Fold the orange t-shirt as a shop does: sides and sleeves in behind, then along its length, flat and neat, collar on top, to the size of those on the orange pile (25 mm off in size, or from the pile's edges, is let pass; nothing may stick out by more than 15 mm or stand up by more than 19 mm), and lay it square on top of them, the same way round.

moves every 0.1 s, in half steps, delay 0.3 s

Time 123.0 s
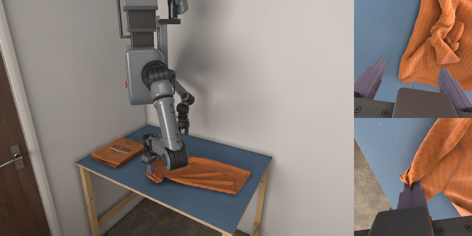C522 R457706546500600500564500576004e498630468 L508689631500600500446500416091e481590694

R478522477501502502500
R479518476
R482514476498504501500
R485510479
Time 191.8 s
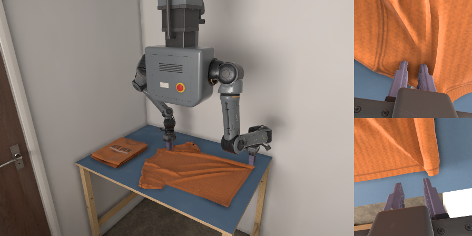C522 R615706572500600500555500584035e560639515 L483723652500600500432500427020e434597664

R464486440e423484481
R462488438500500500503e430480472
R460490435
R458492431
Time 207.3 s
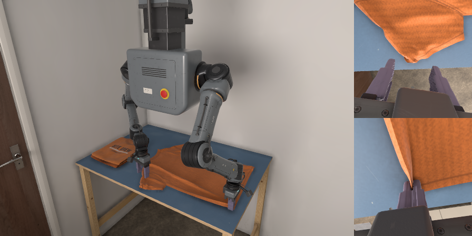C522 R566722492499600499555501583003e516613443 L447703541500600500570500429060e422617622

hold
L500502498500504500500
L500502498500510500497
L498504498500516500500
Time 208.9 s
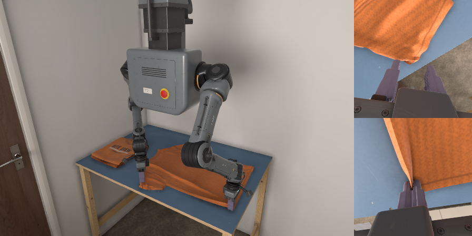C522 R566722492499600499555501583003e516613443 L446709539500600500510500400040e433620622

L500516498500538500500e504504494
L500516498500538502500e490504493
L496516500500536502500e494504494
L500516500500536500500e500506494
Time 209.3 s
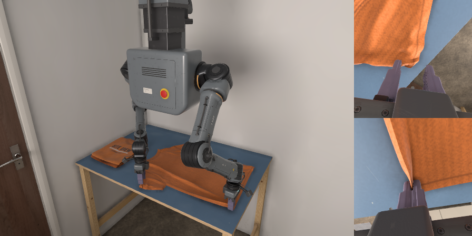C522 R566722492499600499555501583003e516613443 L447712538500600500480500402040e437621620

L500518498500536500500e500506494
L498518498500530500500e502506494
L500518498500520500500e502504494
L500518500e502504494
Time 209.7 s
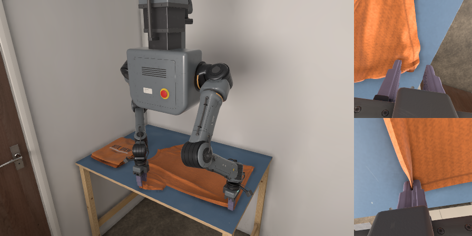C522 R566722492499600499555501583003e516613443 L446716538500600500453500412040e437622619

L500518500500502500500e500504494
L500516500e496504494
L500512498e490504495
L498508500e488502497
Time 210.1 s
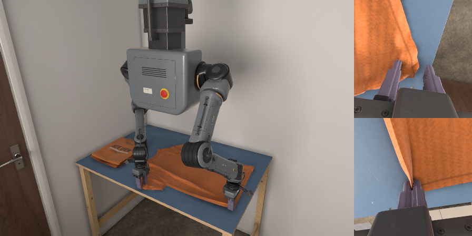C522 R566722492499600499555501583003e516613443 L446720538500600500445500416040e437623617

L498506500e488500497
L502504500e494500498
Le498500500
hold
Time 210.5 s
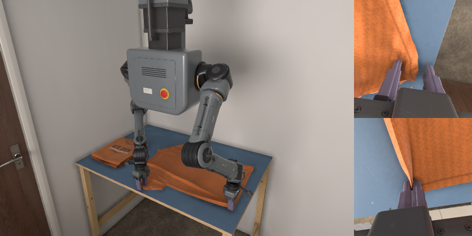C522 R566722492499600499555501583003e516612443 L446722538499600500445500416040e435624616

L500500500500500500493
hold
hold
hold
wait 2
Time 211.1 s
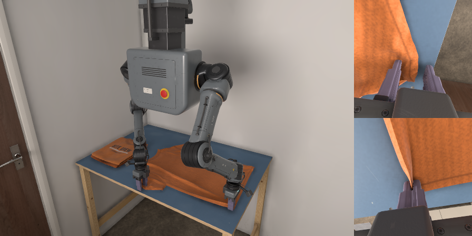C522 R566722492499600499555501583003e516613443 L446723538500600500445500416040e434624616

L500500500500500500493
Le494500502
L502500502500500500492e486498501
L502500504e484498501
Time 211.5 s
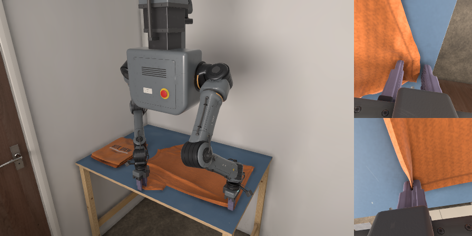C522 R566722492499600499555501583003e516613443 L446723538500600500445500416026e434624616

L502500506500500500493e484498501
L506500506e484498501
L506500506500500500496e484496501
Le484496499
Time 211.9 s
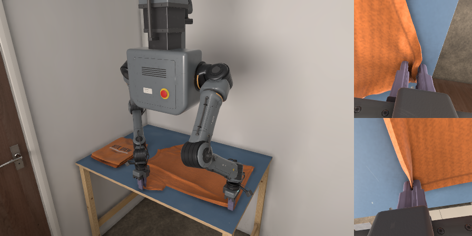C522 R566722492499600500555501583003e516613443 L446723539500600500445500416011e431623616

L504502504500500500495
L504502506e486498501
L504500506e482498501
L504500506e482498499
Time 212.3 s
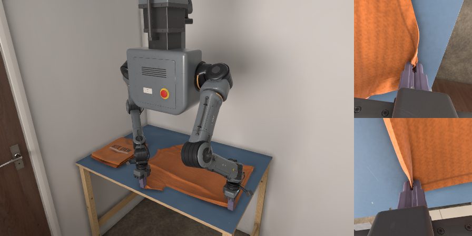C522 R566722492499600499555501583003e516612443 L447723540499600500445500416003e428623616

Le486498499
hold
L500500500
hold
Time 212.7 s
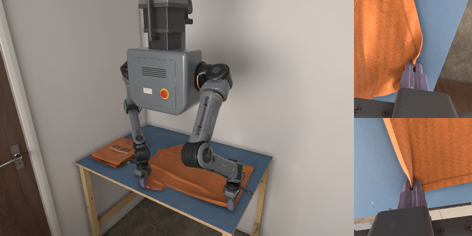C522 R566722492499600499555501583003e516613443 L448723541499600500445500416003e424622616

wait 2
L498500498e494498498
L498498496e488500495
R498500498 L494496494e488500495
L492496494e490500497
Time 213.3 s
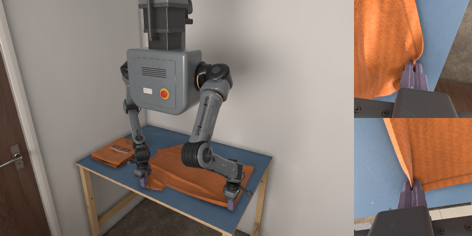C522 R566722492499600499555501583003e516613443 L448723541500600500445500416003e424622616

R498500500 L490496491e492500496
R498500500 L490496491e492502496
R498500498500500498500 L491496489e492502496
L491496489e492502496
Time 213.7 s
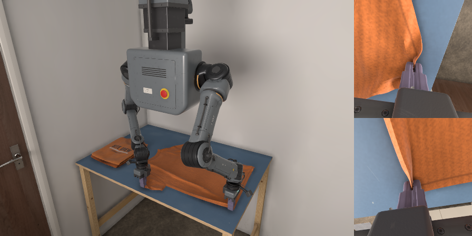C522 R566722492499600499555501583003e516612443 L447722540500600500445500416003e421623614

R498498500 L489496489498500498500e492502494
L489498489e494502494
R498500500 L489498489e496504492
R498500498 L489498487e495504490
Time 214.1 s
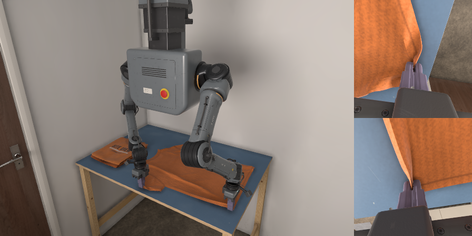C522 R565722491500600499555500583003e516612442 L445721538500600500445500416003e420623613

L491500489e493504490
L492500494e492502492
hold
hold
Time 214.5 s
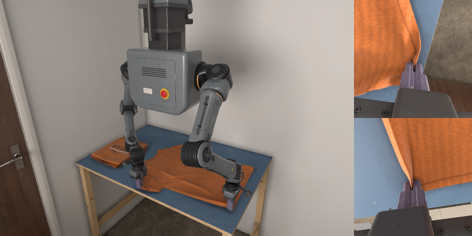C522 R565721491500600500555500583003e516611442 L442720535500600499445500416003e418624611

hold
R500498500 L500494500
R500496500 L502488502e490498499
R500494500 L502484502e484496499
